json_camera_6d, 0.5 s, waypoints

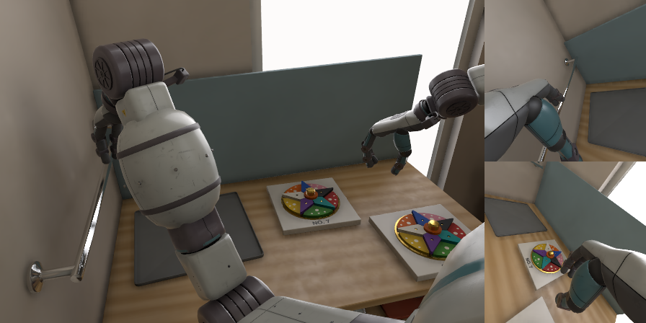R 386 7 971, 5 86 51, -68 -35 64, 46, tips 21 25 153, 34 91 155, 9 91 155. L -236 4 743, 5 86 50, 74 30 -60, 119, tips 21 14 152, 30 -130 154, 6 -130 154. Base. Camera 723, -5 -86 -50
{"right": {"position": [0.386, 0.007, 0.971], "rotation": [-0.729, 0.379, -0.570, -0.682, -0.346, 0.644], "gripper": 0.046, "thumb": [0.021, 0.025, 0.153], "index": [0.034, 0.091, 0.155], "middle": [0.009, 0.091, 0.155]}, "left": {"position": [-0.236, 0.004, 0.743], "rotation": [0.667, -0.404, 0.626, 0.743, 0.301, -0.597], "gripper": 0.119, "thumb": [0.021, 0.014, 0.152], "index": [0.030, -0.130, 0.154], "middle": [0.006, -0.130, 0.154]}, "base": [0.000, 0.000, 0.000]}

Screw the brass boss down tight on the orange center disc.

{"done": true}
